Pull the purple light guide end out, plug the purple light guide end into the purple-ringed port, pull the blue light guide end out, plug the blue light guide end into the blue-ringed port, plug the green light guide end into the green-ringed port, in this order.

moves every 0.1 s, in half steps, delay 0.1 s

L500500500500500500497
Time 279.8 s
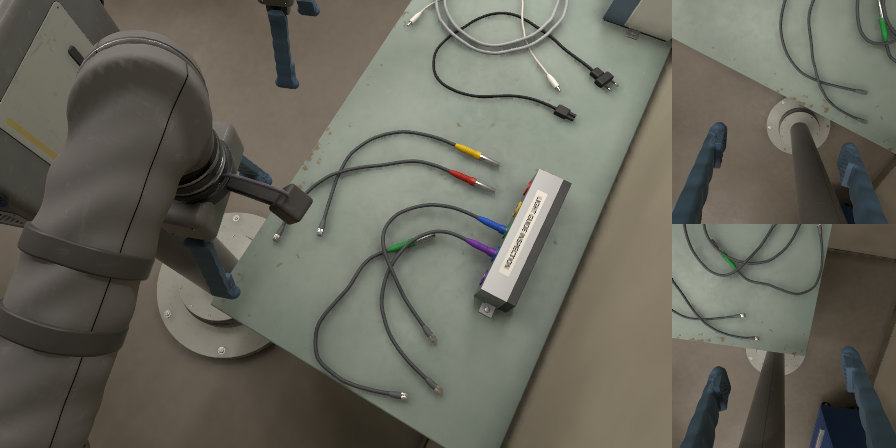C570 R464626296500600500479500402124e430585223 L476641376500600500480500402124e473597457

L505504495
L513508487500502498487
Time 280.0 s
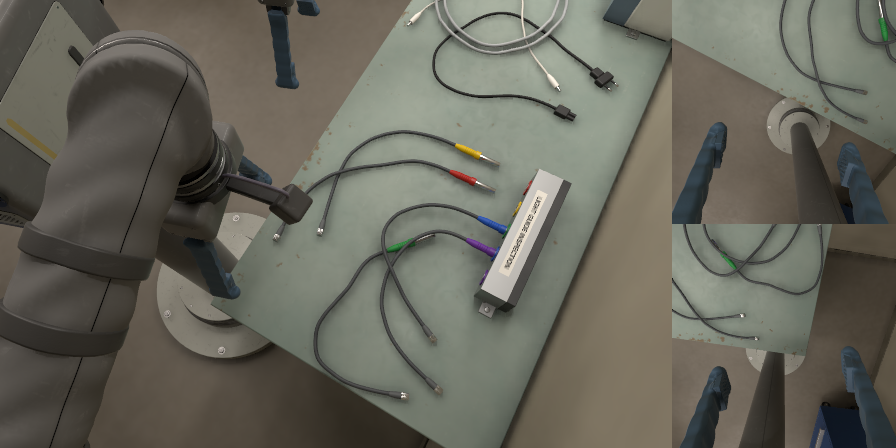C570 R464626296500600500479500402124e430585223 L476641376500600500479500402124e473597457

L532520470499504496500
L552530452501508494489
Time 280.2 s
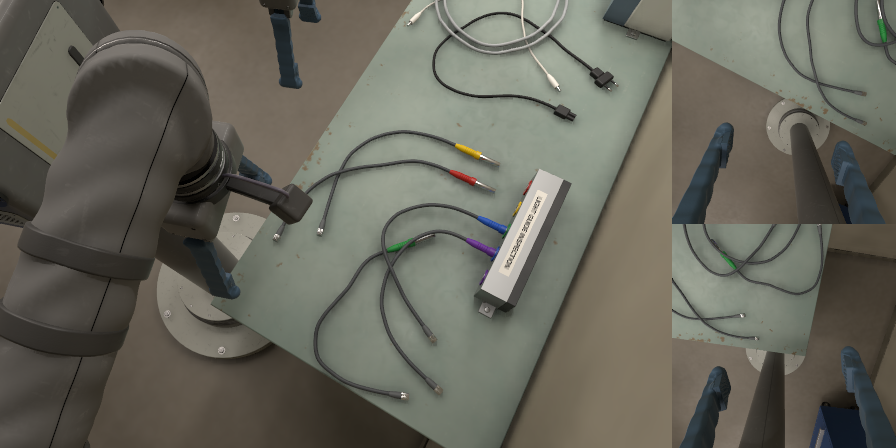C570 R464626296500600500479500402124e430585223 L478642374501600500479500402111e474597455

L569542436500510492500
L581550425499512488489
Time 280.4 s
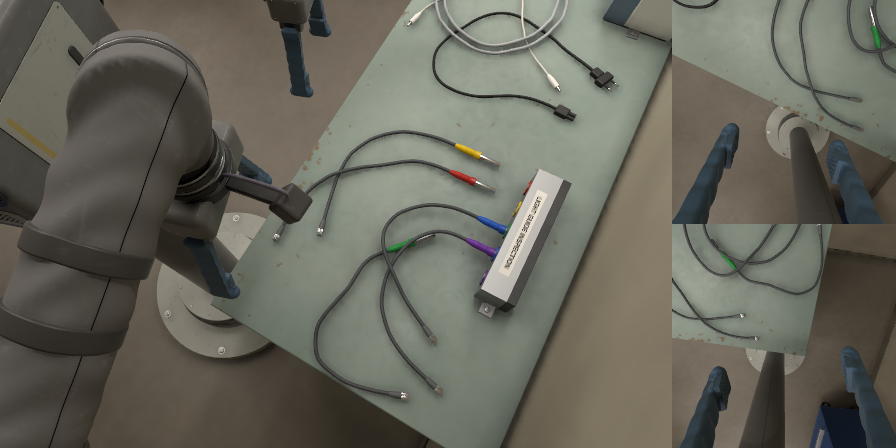C570 R464626296500600500479500402124e430585223 L484646369503600500476501403100e477598450

L586554420499512488500
L589554417499514486488
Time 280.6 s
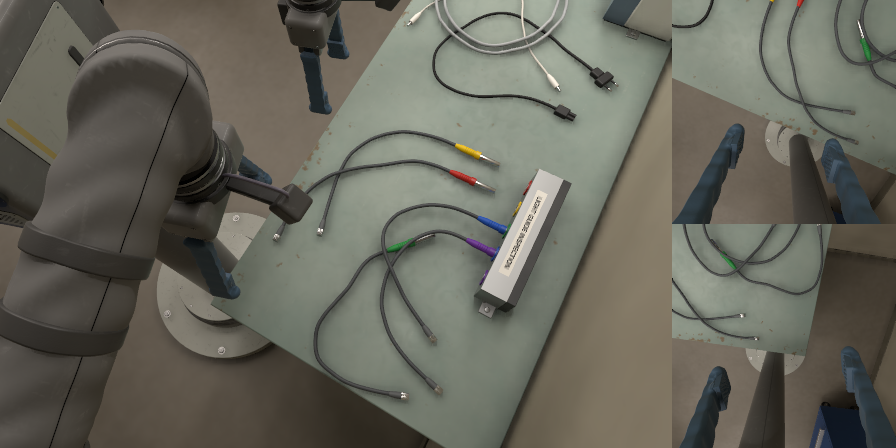C570 R464626296500600500479500402124e430585223 L489649364505600500473501404089e478599448

L590554414499514486500e533526422
L591554416499514486489e531530423
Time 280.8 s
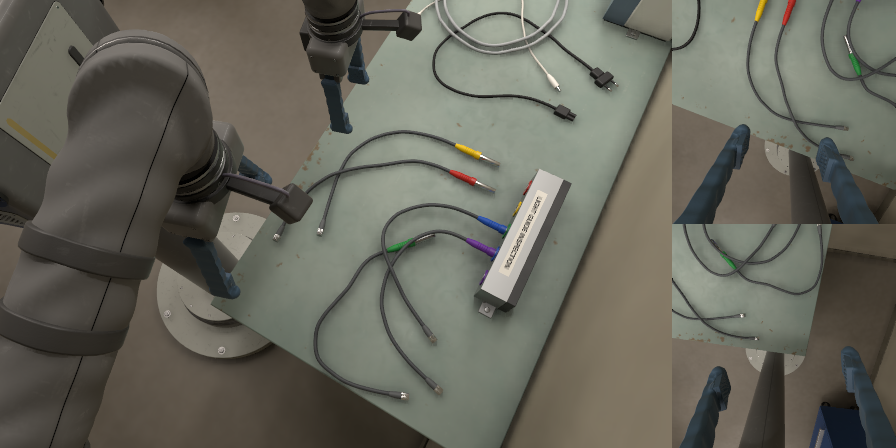C570 R464626296500600500479500402124e430585223 L497654357508600500469503405077e482600441

L591556416499512486500
L591556416499512486489
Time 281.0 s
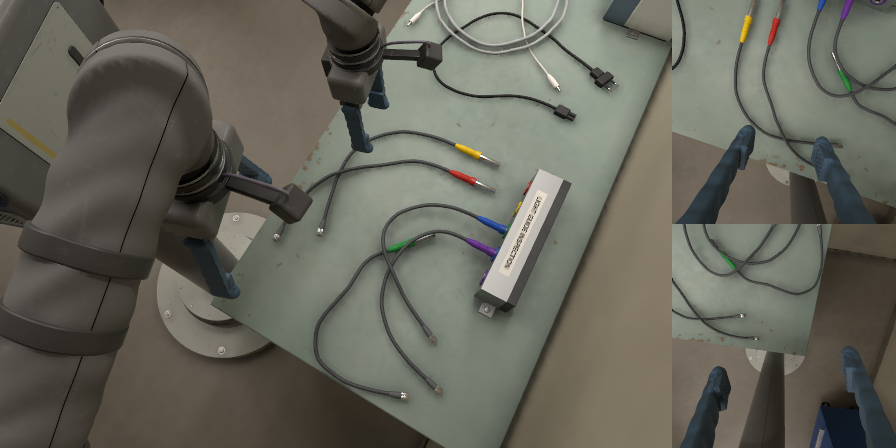C570 R464626296500600500479500402124e430585223 L505659350512599500466504406066e485602434

L590554414499514486500
L590554414499514486488
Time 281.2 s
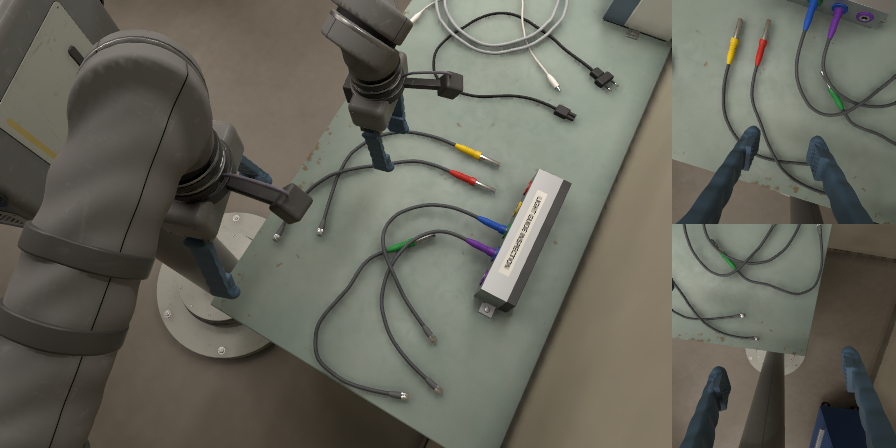C570 R464626296500600500479500402124e430585223 L513664342515599499462505407055e487604427

L592554414498514484500
L591554416497514486488e508522414
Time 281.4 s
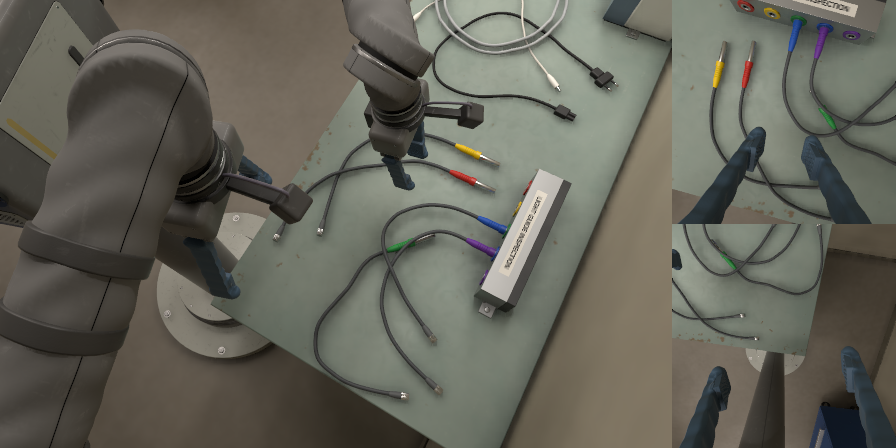C570 R464626296500600500479500402124e430585223 L521668335518598499459507409043e488606419

L591558418497514486500
L590560421496514484500
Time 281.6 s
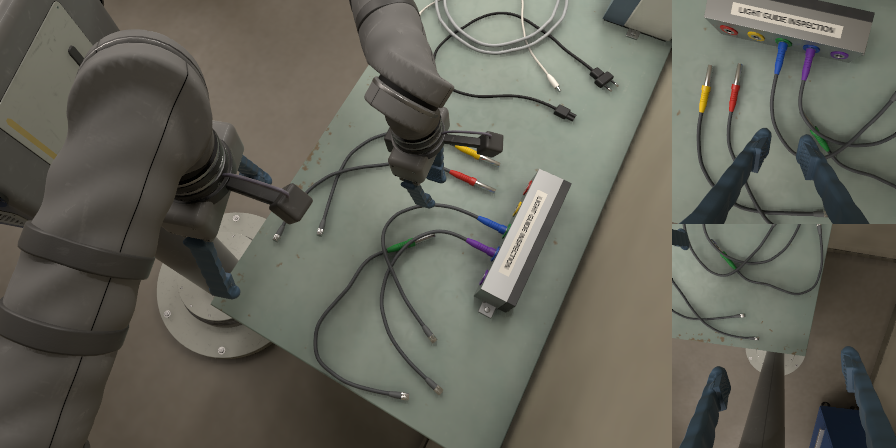C570 R464626296500600500479500402124e430585223 L528673328521598498455508411030e489609411

L584568430499510486500
L579572442498506490497
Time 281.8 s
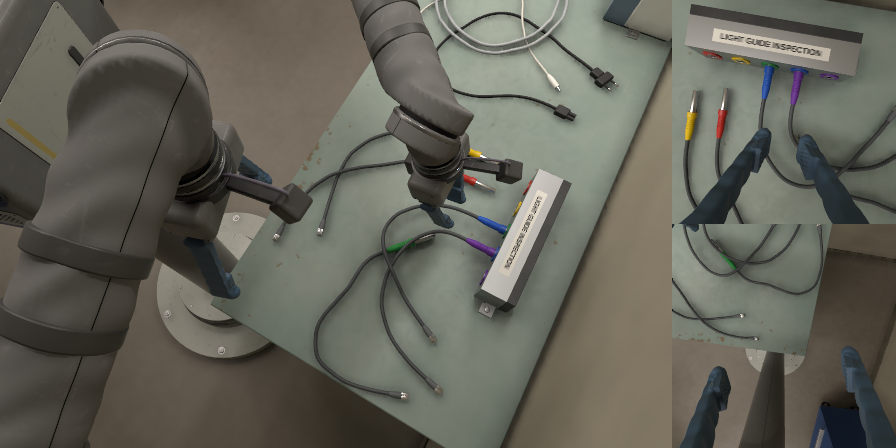C570 R464626296500600500479500402124e430585223 L536679321525597496452509413030e489611403

L562566460
L545552475
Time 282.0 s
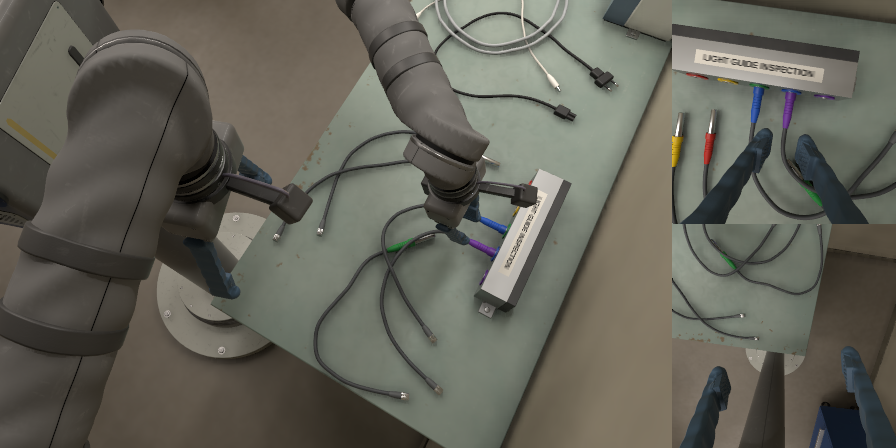C570 R464626296500600500479500402124e430585223 L544686315527596496451510414027e488617392

L526532488
hold
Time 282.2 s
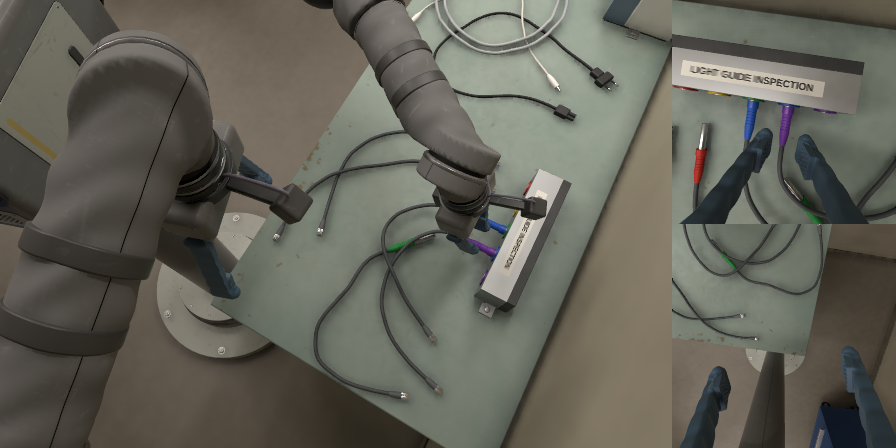C570 R464626296500600500479500402124e430585223 L546689314527596495451510414027e488618390

hold
hold
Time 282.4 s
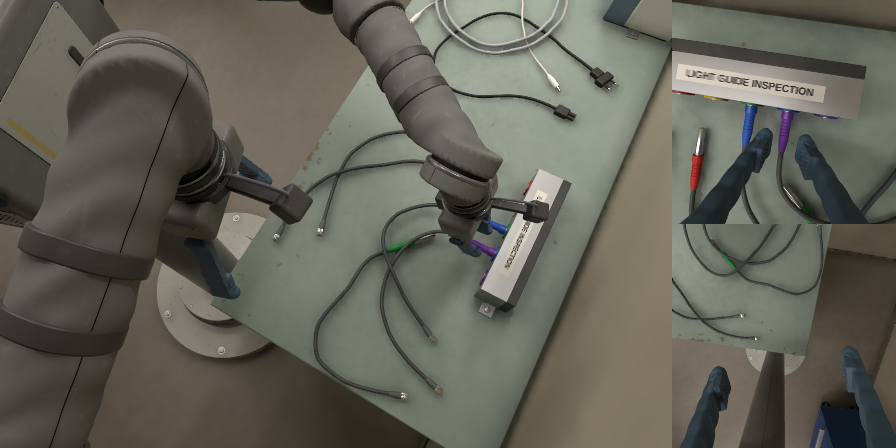C570 R464626296500600500479500402124e430585223 L547690314528596495451510414027e487619389

L500502500
L504508499
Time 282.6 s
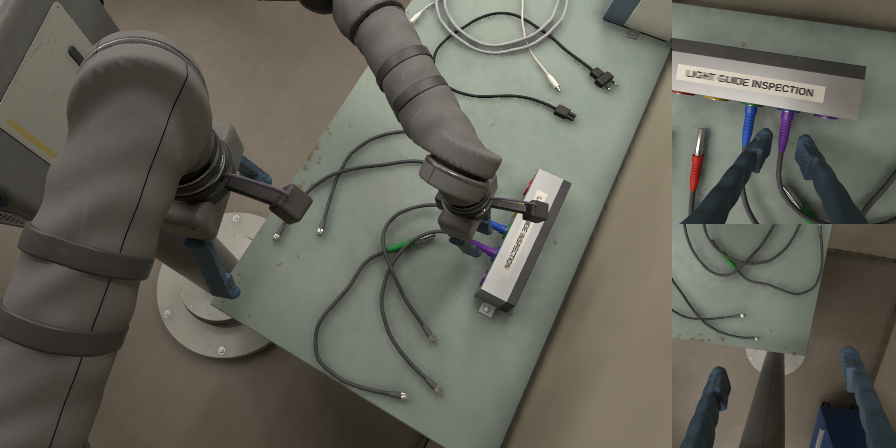C570 R464626296500600500479500402124e430585223 L547690314528596495451510414027e487620389

L508516498
L511528495
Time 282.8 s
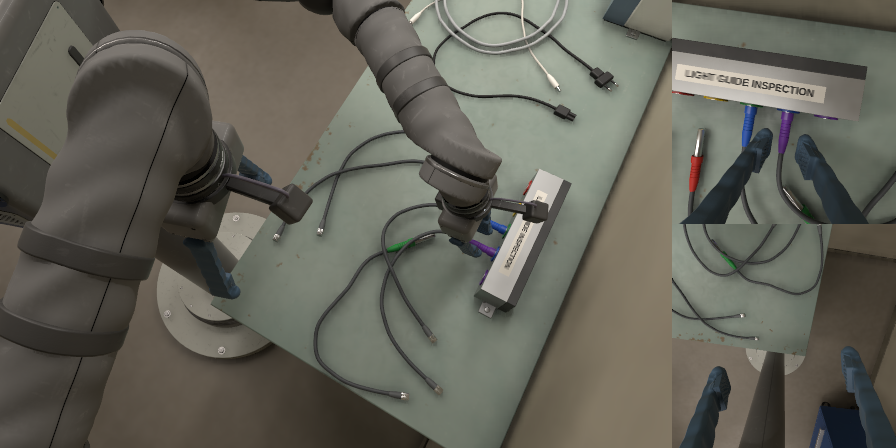C570 R464626296500600500479500402124e430585223 L548691314528596495451510413027e487620389

L513534495
L513534495
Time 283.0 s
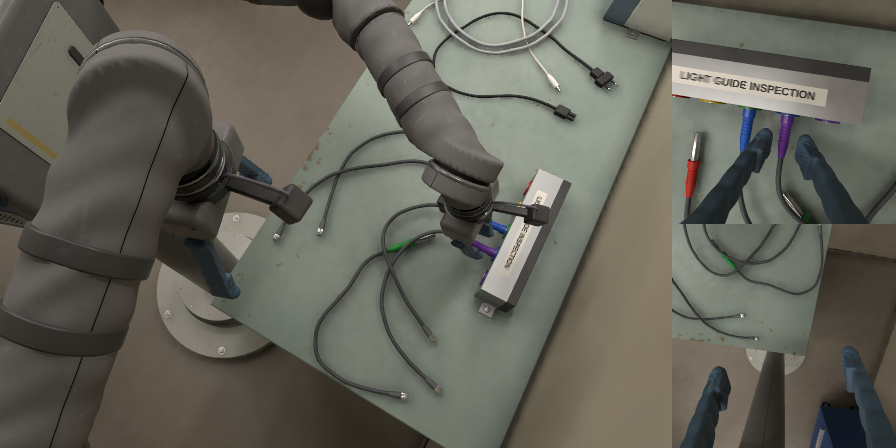C570 R464626296500600500479500402124e430585223 L549693313528596495451510414027e487621388

L512528497
L507516496
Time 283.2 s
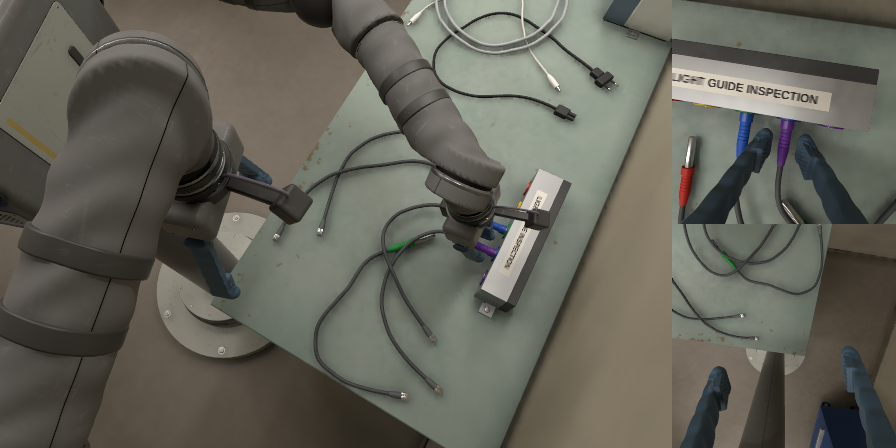C570 R464626296500600500479500402124e430585223 L550697313528596495451510413027e487623386

hold
L500502500
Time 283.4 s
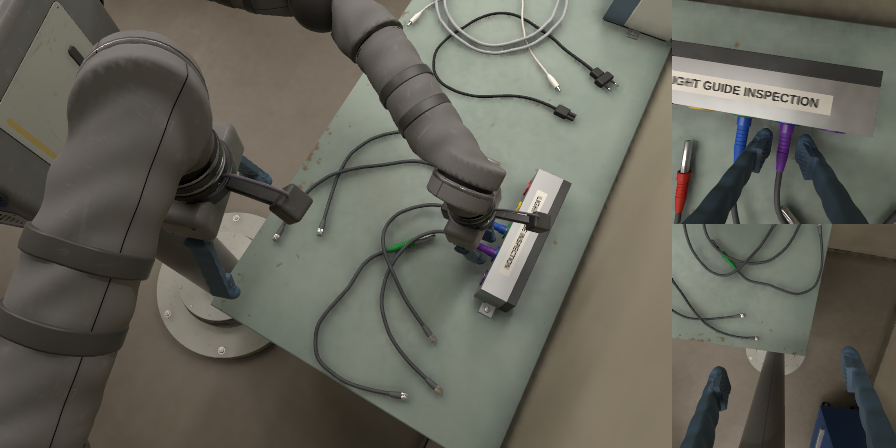C570 R464626296500600500479500402124e430585223 L550698313528596495451510414027e486624385

L500502500502502500473
hold
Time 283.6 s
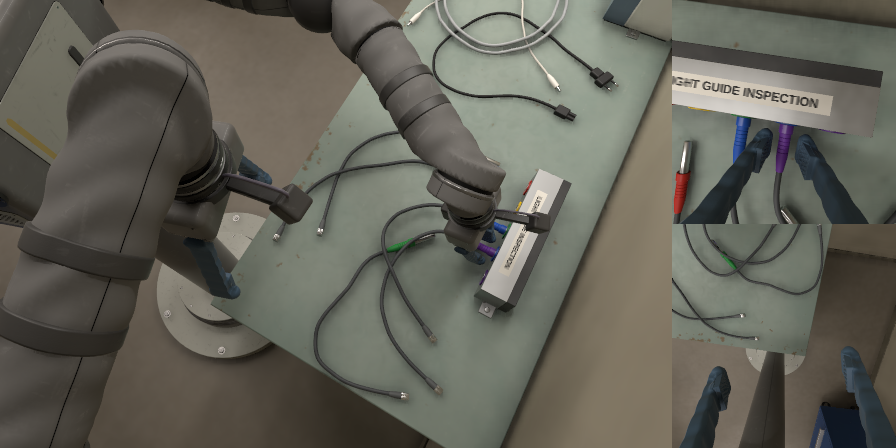C570 R464626296500600500479500402124e430585223 L550698313528596495451510414027e486624385

L500500500500500500500
hold
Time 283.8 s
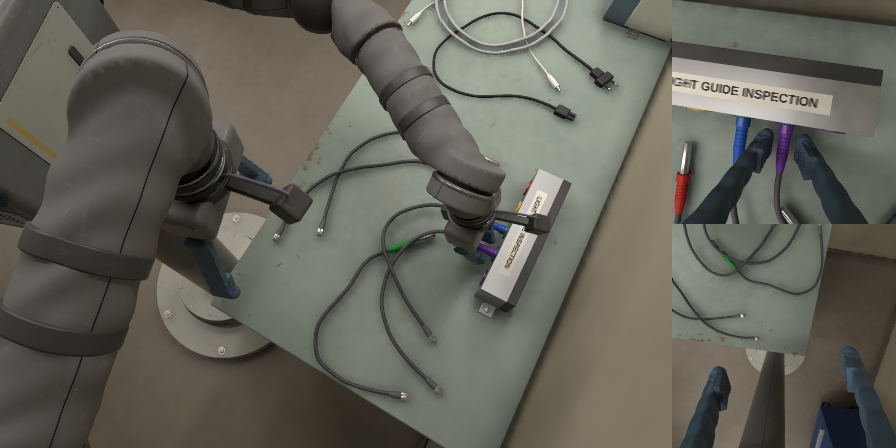C570 R464626296500600500479500402124e430585223 L550698313528596495450510414016e486624384

hold
hold
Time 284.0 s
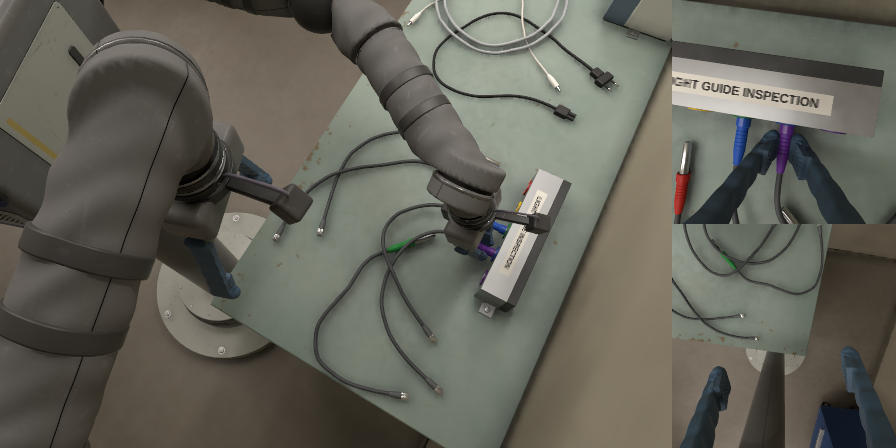C570 R464626296500600500479500402124e430585223 L551698313528596495450510414011e486624385

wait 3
L491500504
L482500511
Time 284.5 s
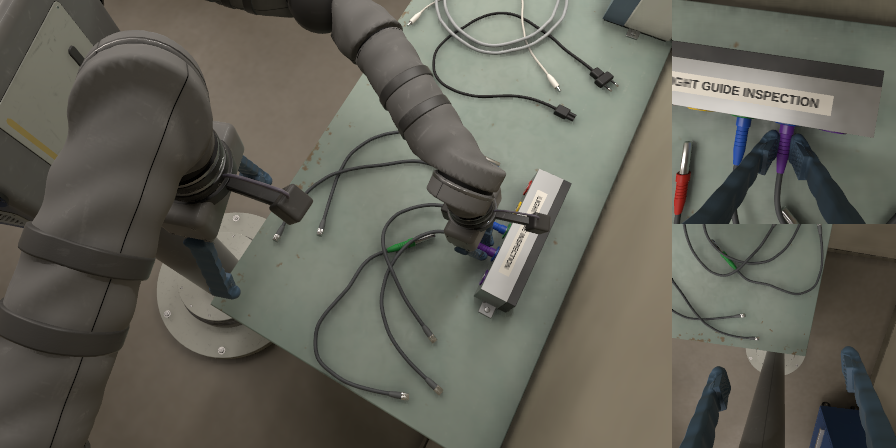C570 R464626296500600500479500402124e430585223 L551698313528596495450510414011e486624385

L469500518e509486539
L457500525
